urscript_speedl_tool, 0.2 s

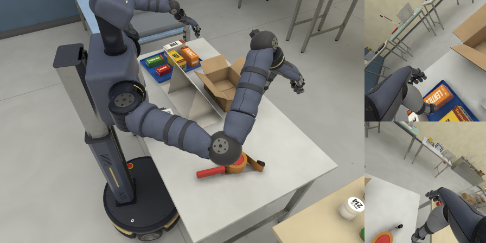R 317 579 660, 0 100 0, 98 0 18, 96, tips 15 -12 123, 21 106 124, 4 106 125, -13 107 122, -28 104 102. L 33 805 1415, -2 100 1, -92 -2 -40, 70, tips 15 -4 125, 21 -89 126, 4 -89 125, -12 -90 122, -27 -89 109. Base. Camera 1024, -2 75 67, 100 3 0

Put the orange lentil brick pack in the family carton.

speedl(in_tool([0.000, 0.000, 0.000, 0.00, 0.00, 0.00]), a=5) # right
rq_move(0) # right
set_thumb([0.000, 0.000, 0.000]) # right
set_index([0.000, 0.000, 0.000]) # right
set_middle([0.000, 0.000, 0.000]) # right
set_ring([0.000, 0.000, 0.000]) # right
set_little([0.000, 0.000, 0.000]) # right
speedl(in_tool([-0.189, -0.059, 0.179, 0.03, 0.09, -0.26]), a=5) # left
rq_move(70) # left
set_thumb([0.000, 0.000, 0.000]) # left
set_index([0.000, 0.000, 0.000]) # left
set_middle([0.000, 0.000, 0.000]) # left
set_ring([0.000, 0.000, 0.000]) # left
set_little([0.000, 0.000, 0.000]) # left
set_base([0.000, 0.000, 0.00])
